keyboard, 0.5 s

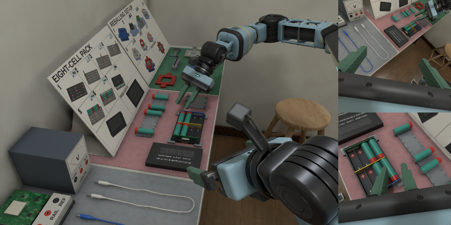R 38 572 859, -53 68 -50, -80 -22 56, 27. L 87 362 365, -30 59 75, 90 -9 43, 110. Base. Camera 634, -1 58 81, 100 2 0

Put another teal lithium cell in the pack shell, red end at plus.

R> a26 r1 w35 k3 e20 l2
